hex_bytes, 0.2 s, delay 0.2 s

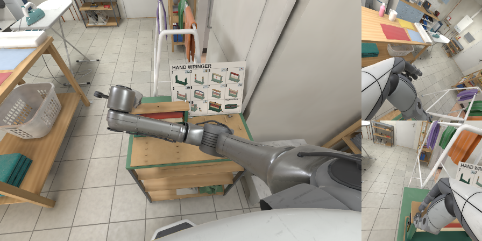R -237 547 500, -32 94 10, 28 0 96, 8, tips 16 33 134, 16 68 136, 7 47 80, -11 44 71. L -384 112 366, 48 39 78, 86 -37 -34, 104, tips 9 10 133, 25 -112 135, 6 -113 135, -11 -113 131. Base. Head -17 52. Camera 755, 0 79 62, 100 0 0

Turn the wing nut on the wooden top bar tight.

8188097C29216E7394EDB800800800800800800800800800800800800800805801800800800000800800800800800800800800800800800800800800800800800
